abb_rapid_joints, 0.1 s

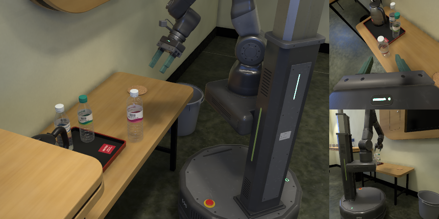R joints -53 20 119 73 37 71, 180 338 792, -22 66 -72, 97 22 -9, 64. Torso joints 298. Camera -1026 803 1408, 78 -32 -53, -37 -93 2
MoveAbsJ [-52.7,20.3,118.8,73.3,36.9,71.5], vmax, fine, tool0;
g_MoveTo 64.3;
Set_torso [297.7];

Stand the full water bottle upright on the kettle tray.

MoveAbsJ [-67.4,21.6,114.6,61.8,25.4,90.9], vmax, fine, tool0;
